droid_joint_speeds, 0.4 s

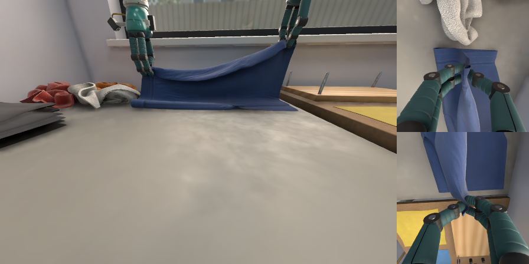R joints 119 74 -69 71 97 -104 41, 601 -348 980, 2 0 -100, 97 -26 2, 0, tips 0 -3 145, 12 11 146, -12 11 146. L joints 129 39 -91 56 -74 85 29, 658 74 902, 7 -1 -100, 97 -25 7, 1, tips 0 14 145, 12 -5 147, -12 -5 146. Torso joints 358. Base. Head -9 26. Camera 183 -14 911, 89 -14 -44, -15 -99 0

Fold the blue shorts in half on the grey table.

[-0.10, -0.30, -0.05, -0.56, -0.19, 0.19, -0.33, 1.00, 0.000, 0.000, 0.000, 0.000, 0.000, 0.000, 0.000, 0.000, 0.000, -0.08, -0.17, -0.01, -0.32, -0.03, -0.05, -0.16, 1.00, 0.000, 0.000, 0.000, 0.000, 0.000, 0.000, 0.000, 0.000, 0.000, 0.000, 0.000, 0.000, 0.000, 0.00, 0.00]
